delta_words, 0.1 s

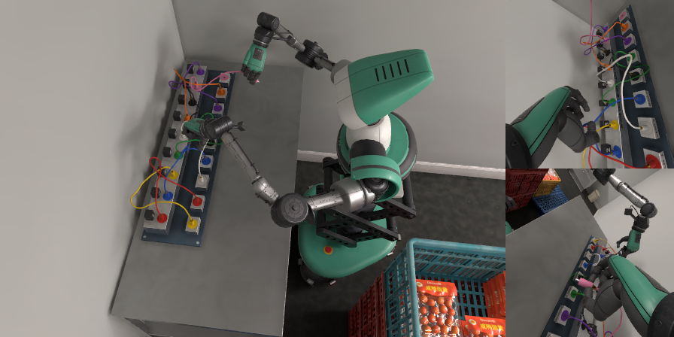R -30 1141 1089, -32 95 4, -15 -1 -99, 2, tips 18 34 106, 18 58 108, 6 45 62, -10 44 56, -22 42 50. L -227 1160 810, -39 90 -17, 41 1 -91, 11, tips 17 -29 106, 18 -65 108, 6 -44 74, -10 -40 66, -21 -39 59. Base. Camera 1412, -2 86 52, 100 2 0

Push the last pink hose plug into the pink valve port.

R left 18 away 45 tipaway 1 ccw 3 tipleft 8 close 2t501512493i503486491m500500500r500500500l500500500 L right 0 open 1t500500500i499500500m500500499r500500499l500500499 B500500500
